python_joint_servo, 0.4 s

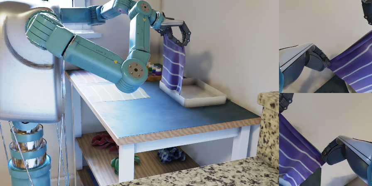R joints 68 15 -40 112 7 -95 42, 615 -92 266, 47 1 -88, 88 2 47, 0, tips 16 42 122, 19 56 125, 4 55 124. L joints 95 32 -72 113 28 -90 72, 610 109 282, 47 2 -88, -88 -2 -47, 0, tips 16 -43 122, 19 -55 125, 4 -51 123. Torso joints 246. Base. Camera 34 -1385 508, 29 91 -31, 96 -29 2
right.servo_j([1.179, 0.259, -0.703, 1.948, 0.126, -1.661, 0.738])
right.gripper.move(0.000)
right.move_thumb(0.016, 0.042, 0.122)
right.move_index(0.019, 0.056, 0.125)
right.move_middle(0.004, 0.055, 0.124)
left.servo_j([1.665, 0.559, -1.257, 1.973, 0.496, -1.571, 1.261])
left.gripper.move(0.000)
left.move_thumb(0.016, -0.043, 0.122)
left.move_index(0.019, -0.055, 0.125)
left.move_middle(0.004, -0.051, 0.123)
torso.move(0.246)
base.move(0.000, 0.000, 0.000)

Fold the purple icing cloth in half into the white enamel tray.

right.servo_j([1.192, 0.229, -0.716, 1.819, 0.108, -1.561, 0.732])
right.move_thumb(0.018, 0.062, 0.113)
right.move_index(0.020, 0.040, 0.118)
right.move_middle(0.004, 0.050, 0.121)
left.servo_j([1.652, 0.565, -1.273, 1.871, 0.483, -1.461, 1.232])
left.move_thumb(0.018, -0.062, 0.114)
left.move_index(0.020, -0.039, 0.118)
left.move_middle(0.004, -0.048, 0.122)
torso.move(0.247)
